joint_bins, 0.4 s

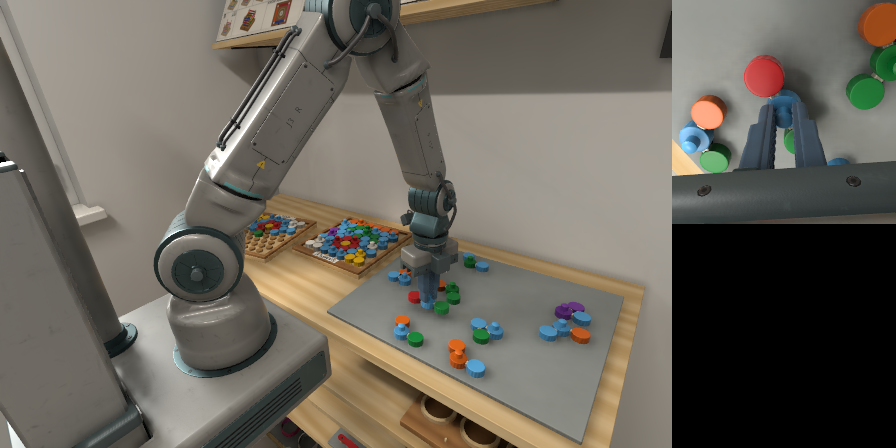R joints 35 34 16 123 -21 25 -70, 447 -145 57, 0 1 -100, 93 -36 0, 13. Torso joints 540. Base. Camera -123 -471 524, 63 66 -41, 69 -72 -9

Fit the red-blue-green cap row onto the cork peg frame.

85 108 126 141 143 131 183 0 128 128 128 128
